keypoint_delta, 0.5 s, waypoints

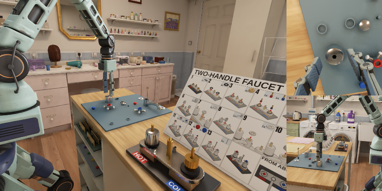R -196 282 930, 1 100 0, 64 -1 -77, 58. Base. Camera 362, 1 31 95, 100 -3 0

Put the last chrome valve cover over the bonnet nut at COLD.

R500535500499500500499501500 B500500500
